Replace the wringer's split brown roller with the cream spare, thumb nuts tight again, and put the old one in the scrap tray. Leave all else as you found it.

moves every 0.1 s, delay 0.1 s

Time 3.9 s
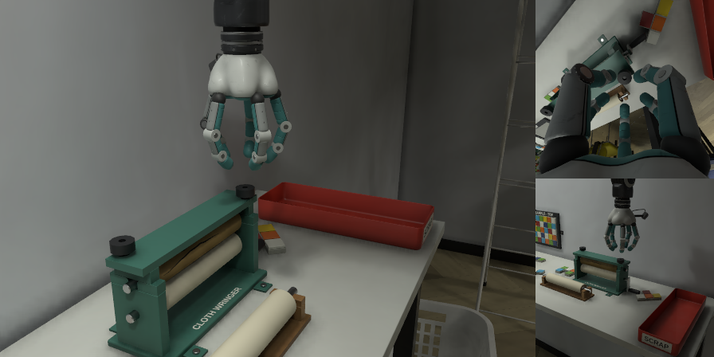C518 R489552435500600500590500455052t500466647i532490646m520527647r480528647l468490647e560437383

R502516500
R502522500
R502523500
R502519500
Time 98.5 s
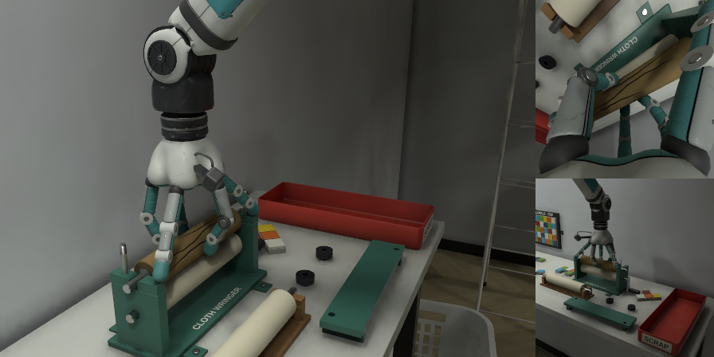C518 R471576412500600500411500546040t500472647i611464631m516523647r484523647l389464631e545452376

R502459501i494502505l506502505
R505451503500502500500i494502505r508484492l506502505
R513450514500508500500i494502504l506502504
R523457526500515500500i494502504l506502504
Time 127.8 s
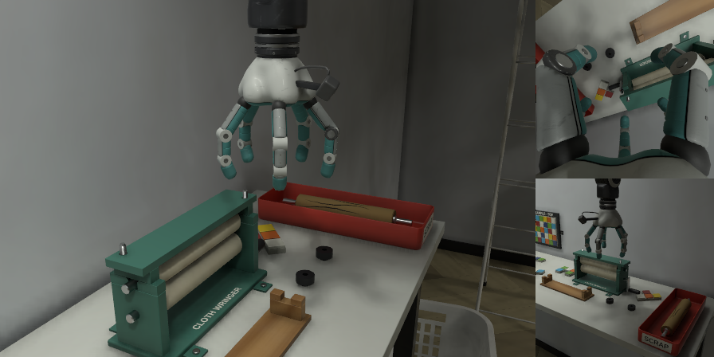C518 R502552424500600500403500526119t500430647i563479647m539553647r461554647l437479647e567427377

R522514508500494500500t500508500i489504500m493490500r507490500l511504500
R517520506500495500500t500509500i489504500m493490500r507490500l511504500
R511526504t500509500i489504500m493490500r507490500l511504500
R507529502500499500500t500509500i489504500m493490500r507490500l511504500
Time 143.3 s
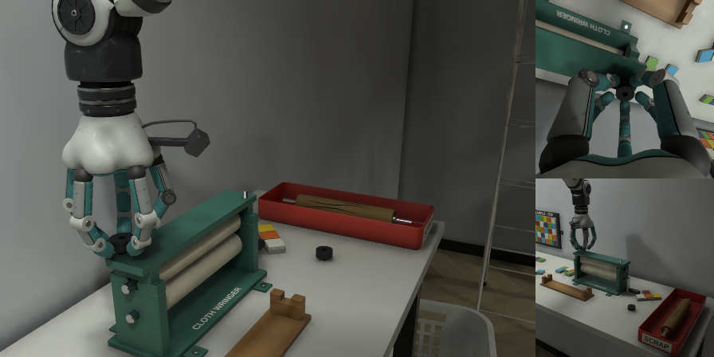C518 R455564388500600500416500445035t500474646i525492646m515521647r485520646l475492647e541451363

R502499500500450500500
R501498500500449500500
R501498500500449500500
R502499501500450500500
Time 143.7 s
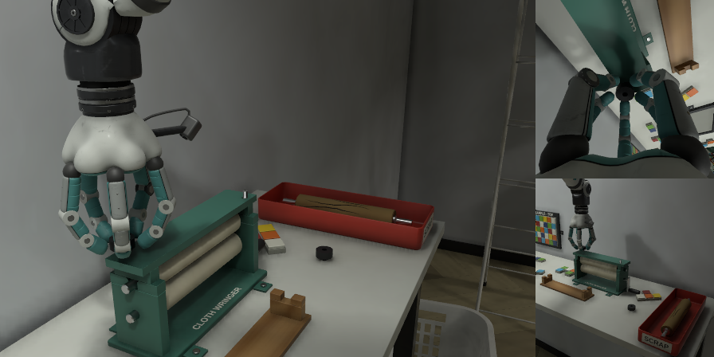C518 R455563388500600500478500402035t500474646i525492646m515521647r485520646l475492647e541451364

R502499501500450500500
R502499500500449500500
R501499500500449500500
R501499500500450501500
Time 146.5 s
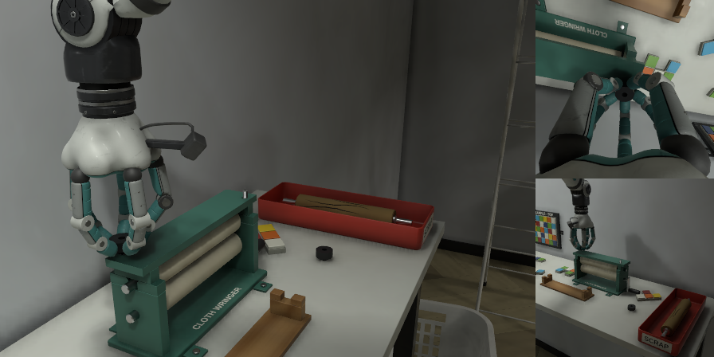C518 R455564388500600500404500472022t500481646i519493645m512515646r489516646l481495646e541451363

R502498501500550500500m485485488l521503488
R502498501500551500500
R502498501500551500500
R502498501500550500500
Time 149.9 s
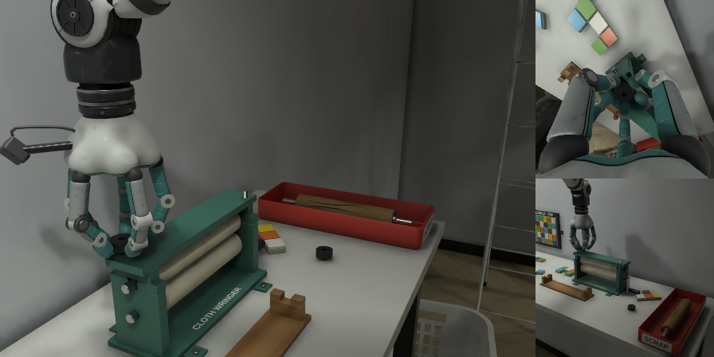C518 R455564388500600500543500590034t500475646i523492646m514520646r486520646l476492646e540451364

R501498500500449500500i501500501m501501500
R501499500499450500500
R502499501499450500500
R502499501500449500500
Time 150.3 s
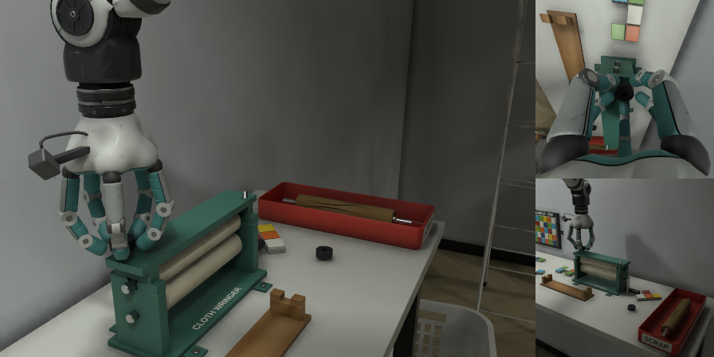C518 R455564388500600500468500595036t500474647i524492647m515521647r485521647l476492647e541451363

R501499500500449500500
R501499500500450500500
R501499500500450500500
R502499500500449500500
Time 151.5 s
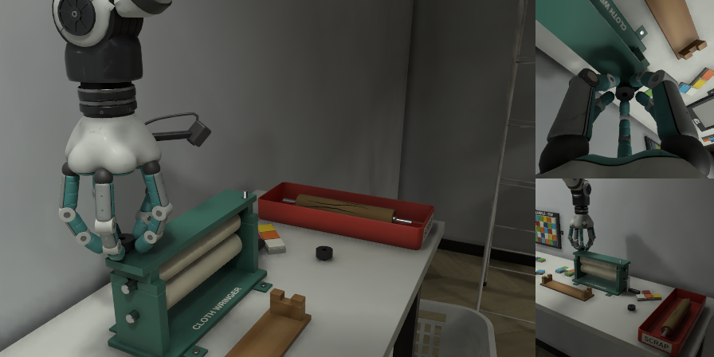C518 R455564388500600500452500412036t500474647i524492647m515521647r485521647l476492647e541451364

R502499501500450500500
R502499501500450500500
R502499500500449501500
R501499500500449501500
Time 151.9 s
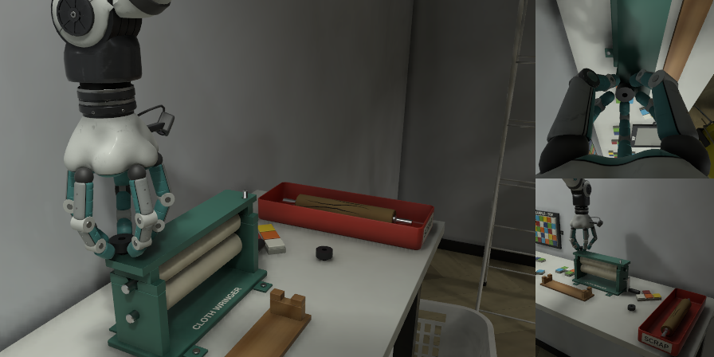C518 R455564388500600500527500404036t500474647i524492647m515521647r485521647l476492647e540451364

R501498500500450500500
R501498500500451500500
R502499501500460500500
R502499501500480500500
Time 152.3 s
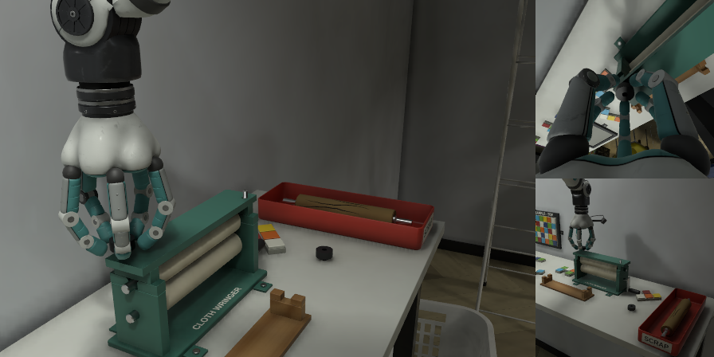C518 R455564388500600500585500447036t500474647i524492647m515521647r485521647l476492647e541451364

R502499500500495501500
R501499500
R501499501500500500500
R501499501
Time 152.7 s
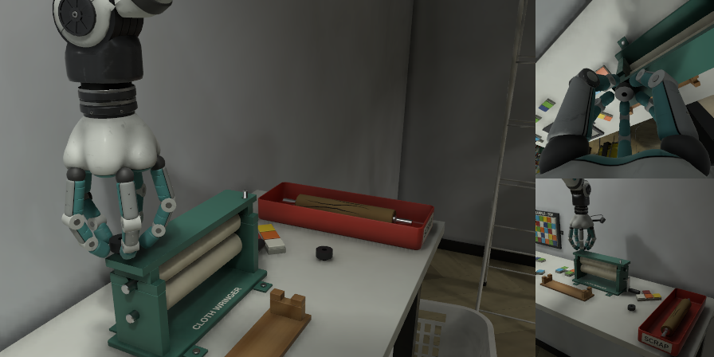C518 R455564388500600500590500457036t500474647i524492647m515521647r485521647l476492647e541451364

hold
Rt500503500i497501500m498498500r502497500l503501500
Rt500505500i495502500m497496500r503496500l505502500
R502498500500501500500t500505500i495502500r503496500l505502500
Rt500505500i495501500m497496500r503496500l505501500
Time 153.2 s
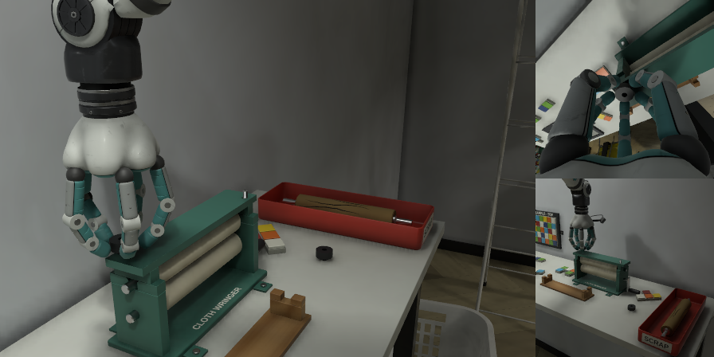C518 R455564388500600500590500457032t500477647i522493647m514520647r486519647l478493647e541451364

R501499500500507500500t500502499i497501498m498497499r502497498l504501498
R501499500500519500500t500506496i492503495m495493495r505493495l509503494
R502499501500532500500t500509494i487504492m492489492r508488492l514505492
R502499501500543500500t500510495l513504493
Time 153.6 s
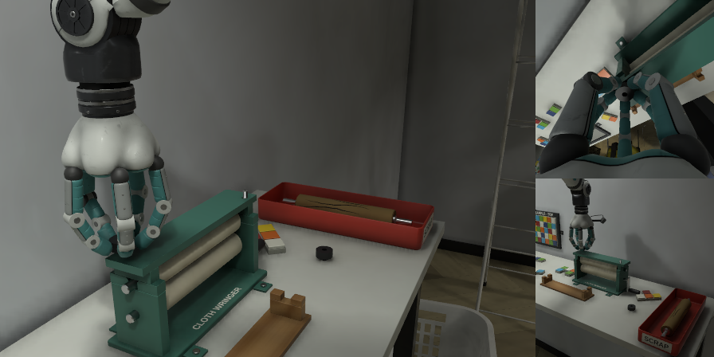C518 R455564388500600500583500444026t500479647i519494646m513517646r488517646l481494647e540451363

R502498501500549501500t500510495i487505493m492489493r508488493l514504493
R501498501500550501500t500511494i485505491m491488491r509486491l516505491
R501498501500550500500t500513493i482506489m489485490r510484489l519506489
R501498501500551500500
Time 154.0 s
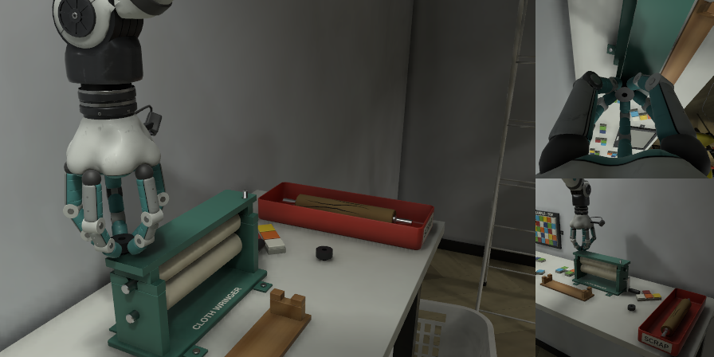C518 R455564388500600500528500404024t500480646i518494645m512516645r489516646l481494646e541451364

R501498501500551500500
R502498501500550500500l518506489
R502498501500550500500
R501498500500551500500
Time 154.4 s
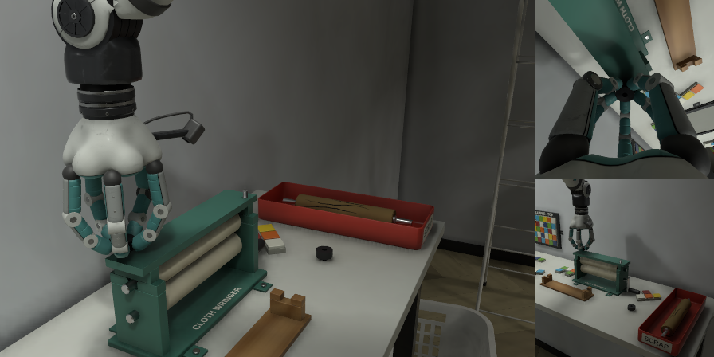C518 R455564388500600500453500412024t500480645i518494645m512517645r489516645l482494646e541451364

R501498500500551500500
R502498501500551500500
R502498501500551500500
R502498501500550500500
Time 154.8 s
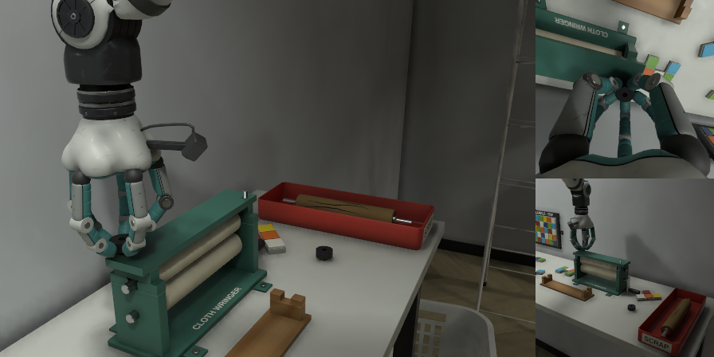C518 R455564388500600500405500470024t500480645i518494645m512516645r489516645l482494646e540451363

R502498501500550500500
R501498501500551500500
R501498501500551501500
R502498501500551501500t500513493r508484490
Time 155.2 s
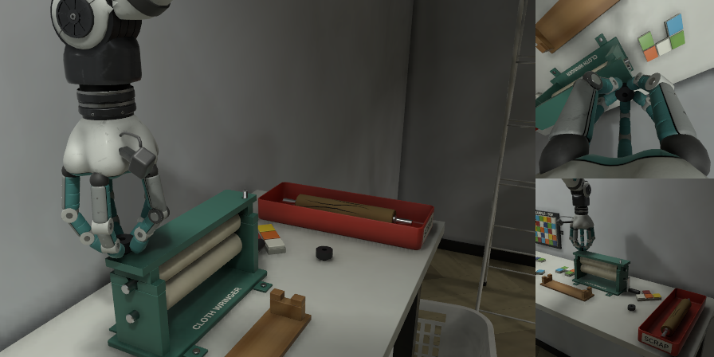C518 R455564388500600500410500544024t500480646i518494645m512516645r489516645l482494646e540451364

R501498501500550500500
R501498501500550500500
R502498501500551500500
R502498501500551500500
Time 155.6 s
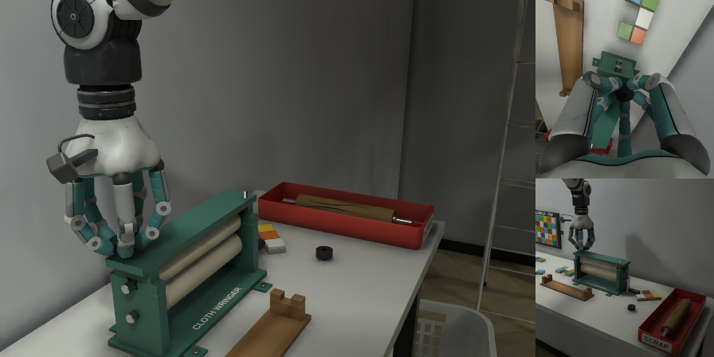C518 R455564388500600500466500594023t500480646i518494645m512516645r489515645l482493646e540451364

R501498501500551500500l517508489
R502498501500550500500
R502498501500550500500
R502498501500551500500
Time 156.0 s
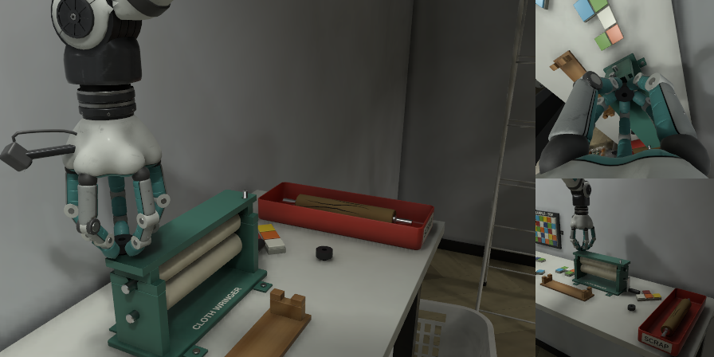C518 R455564388500600500542500591023t500480646i518494645m512516645r489515645l482494646e540451364

R502498501500551500500
R502498501500551500500
R501498501501550500500
R501498501501548500500
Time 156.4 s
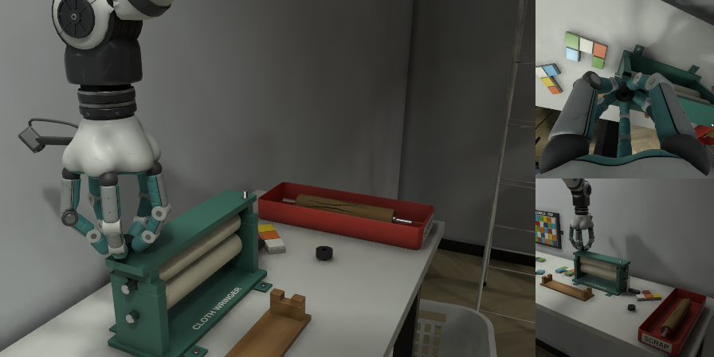C518 R455564388500600499593500536023t500480646i518494645m512516645r489515645l482494646e540451364

R502498500500533500500
hold
R502498501500502500500t500510495i487504493m493488493r506488493l513506492
Ri488504494m494488493
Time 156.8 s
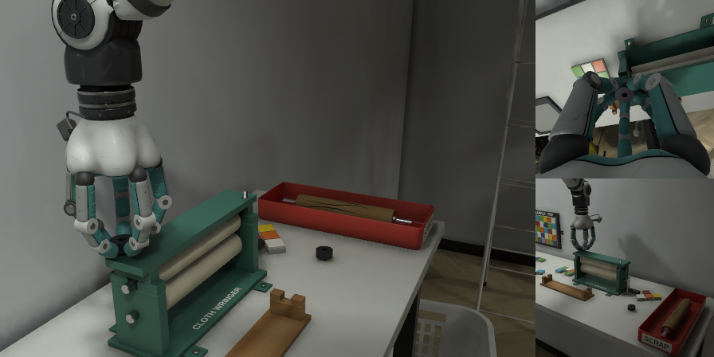C518 R455565388500600500599500489024t500480646i518494645m511516645r489516645l482494646e540451364

Rt500509495i489504494m494489494r506489494l512506493
Rt500504499i495502498m497495498r503495498l505502498
Rt500500499i500500499m499500500r501500500l501500500
R501498501500499500500t500499500i501500500m500501500r500500499l499500500
R501499500500498500500r500500499
R502499500500488500500t500500499i501500499m501501499r500500499l500500499
R502499500500475500500t500498499i502499499m501501499r499501499l499500499
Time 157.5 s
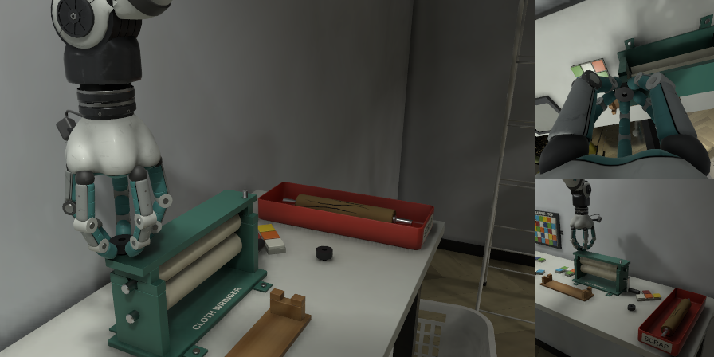C518 R455564388500600500599500490028t500478646i520494646m512518646r487517646l479493647e540451364

R501499500500463500500i502499500m502502500r499502500l498500500
R501499500500455500500t500498500m501501500l498501499
R502499501500451501500
R502499501499450501500l500500499
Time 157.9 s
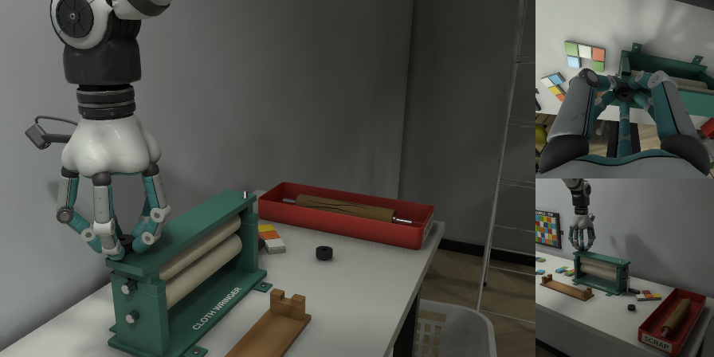C518 R455564388500600500591500541031t500476645i522493645m514519645r486519646l478493646e540451363

R501498501500449500500t500499501i502499501m501501501r499501501l499499501
R501498500500449500500r499502501l498499501
R501499500500450500500t500499501i502499501
R502499501500450500500r499501500
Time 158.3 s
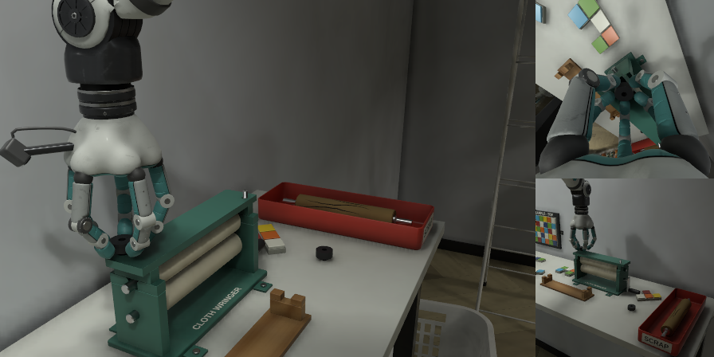C518 R455564388500600500537500593033t500475646i523493646m514520646r486519646l477492646e541451364

R502499500500449500500t500499500m501501500r499501500
R501499500500449500500t500499500i501500500
R501499500500450500500
R501499501500450500500
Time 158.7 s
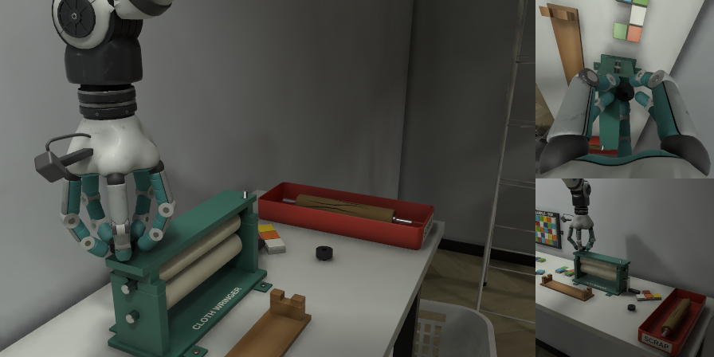C518 R455564388500600500462500592035t500474646i524492647m515521646r485521646l476492646e540451363

R502498501500449500500
R502498500500449500500
R501499500500450500500
R501499500500450500500
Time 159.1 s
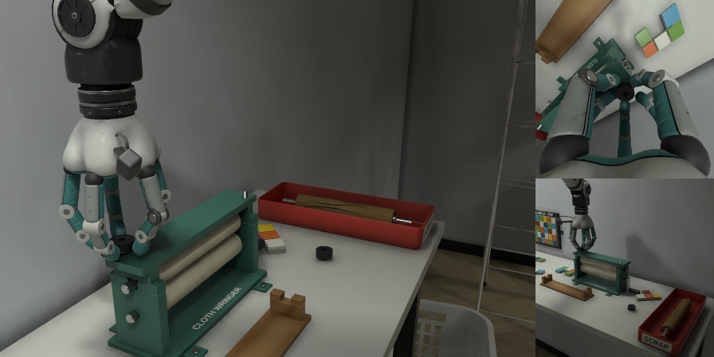C518 R455564388500600500408500540036t500474646i525492647m515521646r485521646l476492646e541451363

R502499501500449500500
R502499501500449500500
R501499500500450500500
R501499500500450500500
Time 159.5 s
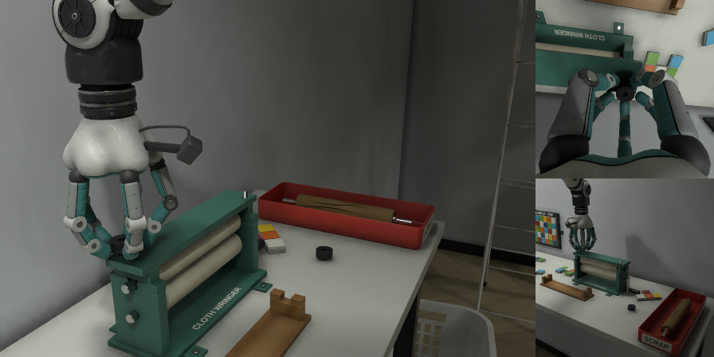C518 R455564388500600500407500464036t500474646i525492647m515521646r485521646l476492646e541451364

R501499500500450500500
R502499501500449500500
R502499501500449500500
R501498500500450500500
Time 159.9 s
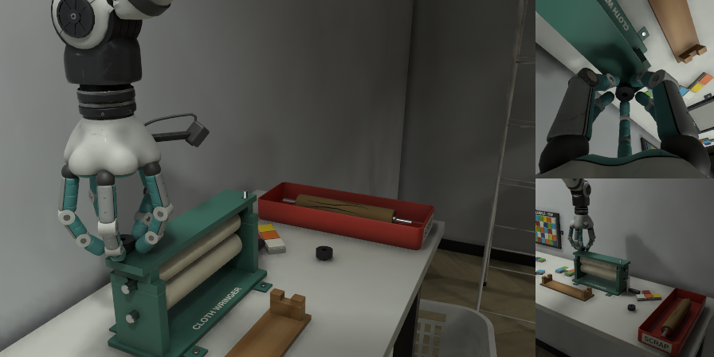C518 R455564388500600500458500409036t500474646i525492647m515521646r485521646l476492646e540451364

R501498500500450500500
R502499500500449500500
R502499501500449500500
R501499501500450500500
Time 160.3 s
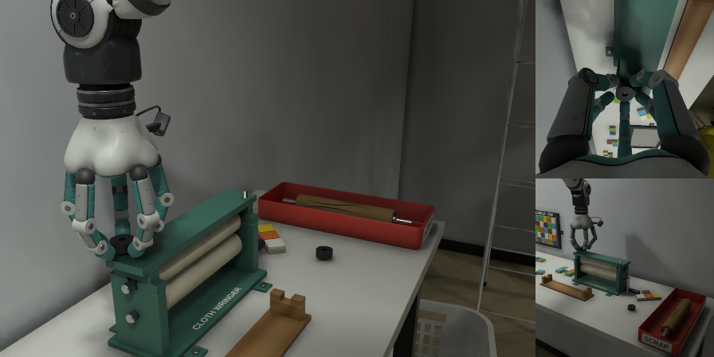C518 R455564388500600500533500406036t500474646i525492647m515521646r485521646l476492646e540451363

R501499500500450500500
R502499500500457500500
R502499500499476501500
hold
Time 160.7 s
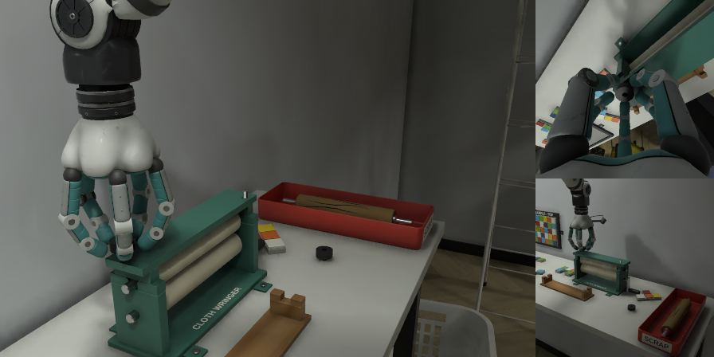C518 R455564388500600500587500451036t500474646i525492647m515521646r485521646l476492646e540451363

R501498501500499500500
R501498501
hold
Rt500502500i498500500m499499500r501498500l501501500
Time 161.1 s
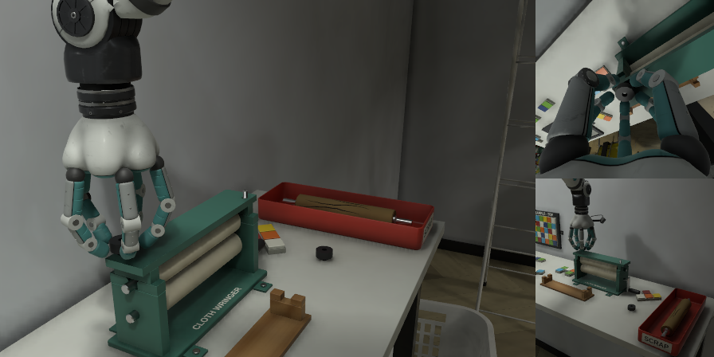C518 R455564388500600500590500457036t500474646i525492647m515521646r485521646l476492646e540451364

R502499500500501500500t500504500i495501500m498496500r503496500l504501500
Rt500504500
Rt500504500i495502500m497496500r503496500l504501500
R501499501500505500500t500504500m497497500r502497500l504502500
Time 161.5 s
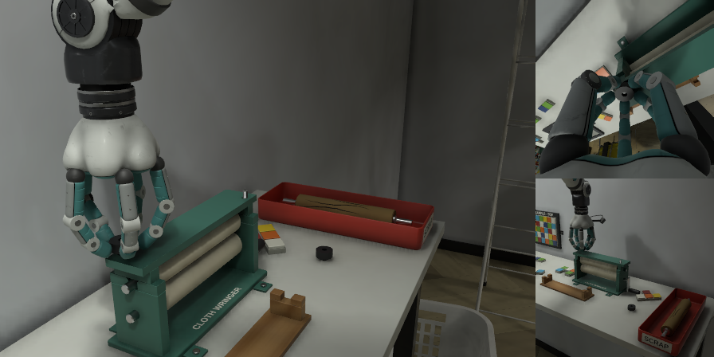C518 R455564388500600500590500456029t500478646i521493647m514518646r487518647l479493646e540451363

R501499501500517500500t500503498i494502497m497496498r503496497l504502498
R502499501500530500500t500506497i489504494m494492495r507490494l510503495
R502499500500541501500t500509495i485505491m491489492r509486491l514503492
R501499500500547501500t500509495i485506491m491489492r509486491l515503491
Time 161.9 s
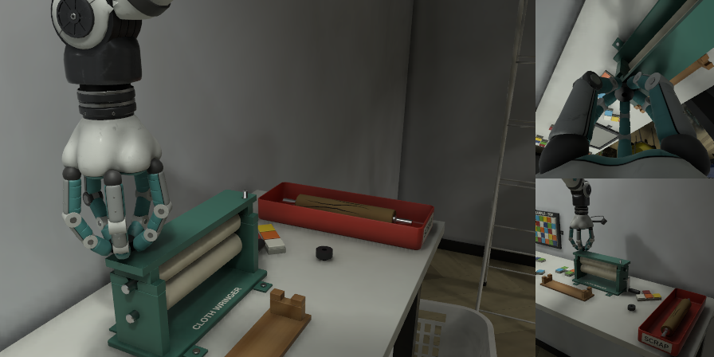C518 R455564388500600500571500430024t500480646i519493646m512516646r488517646l480494646e540451364

R501498501500550500500t500510494i483507490m490488491r510485490l517504490
R501498501500551500500t500511493i482508488m490487490r512484488l518504489
R501498501500551500500t500511494
R501498501500550500500r512484489
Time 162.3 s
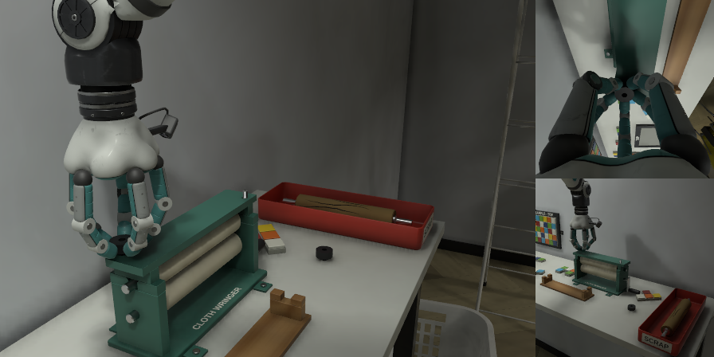C518 R455565388500600500503500400023t500481645i518493646m511515645r488516646l481495645e541451364

R501498501500550500500i482508489l518503490
R501498501500551500500
R502498501500551500500
R502498501500551500500
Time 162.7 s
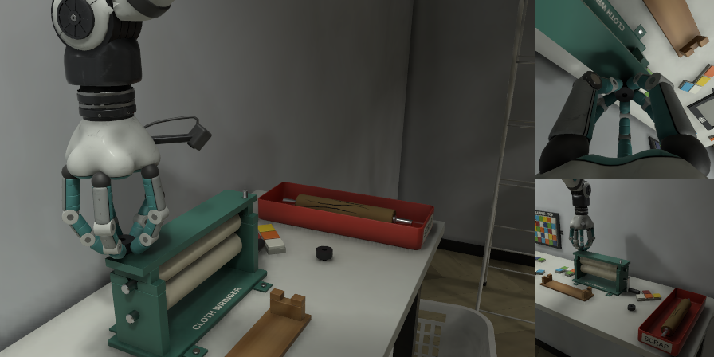C518 R455565388500600500433500426023t500481645i519493646m512515645r488516646l481495645e540452364

R502498501500551500500
R502498501500550500500
R502498501500550500500m489488491l518502490
R502498501500551500500
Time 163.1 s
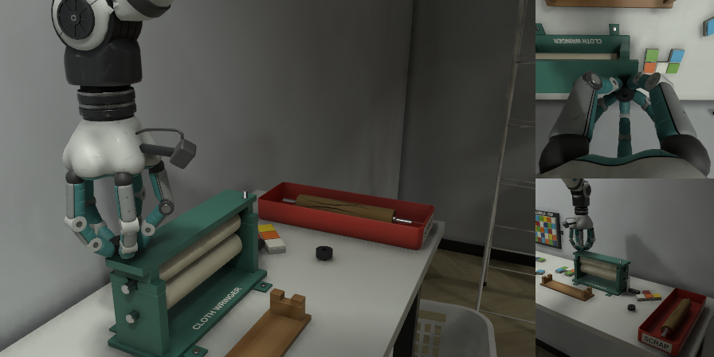C518 R455565388500600500400500494023t500481645i519493646m512515645r488516646l481495645e540451364

R502498501500551500500
R502498501500551500500
R502498501500550500500
R502498501500550500500
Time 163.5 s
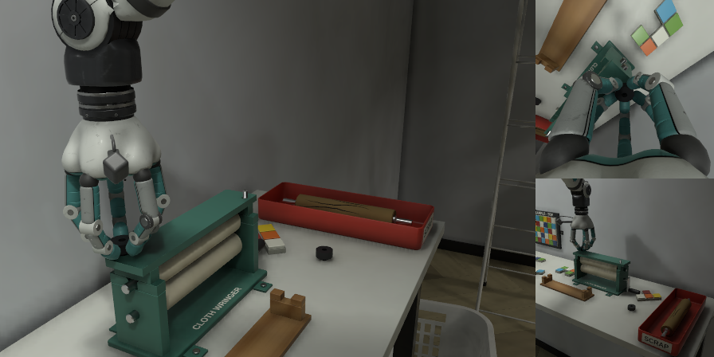C518 R455565388500600500424500565023t500481645i519493646m511515645r488516646l481494645e540451364

R502498501500551500500
R502498501500551500500
R502498501500551500500
R502498500500551500500i482509488m489488491l518502490
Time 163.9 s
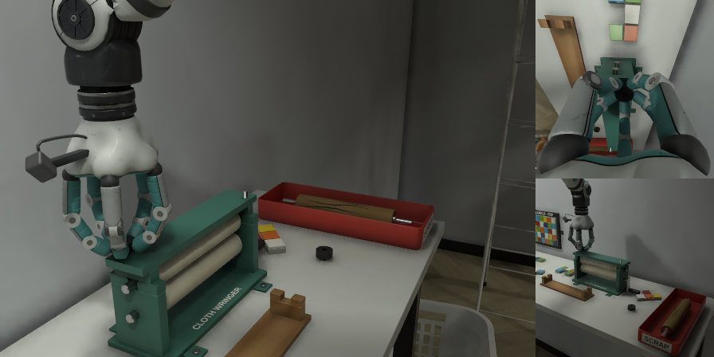C518 R455565388500600500491500600023t500480645i519493646m511515645r488516646l481494645e540451364

R502498500500550500500
R502498500500550500500
R502498500500551500500
R502498501500551500500
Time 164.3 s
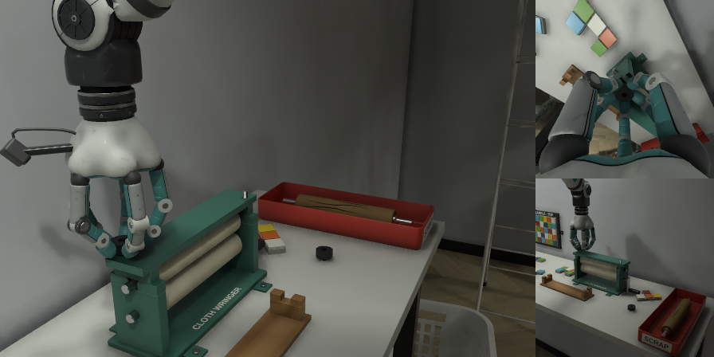C518 R455565388500600500563500578023t500480645i519494646m511515645r488516646l481494645e540451364

R502498501500550500500
R502498500500550500500
R501498500500550500500
R501498500500537500500
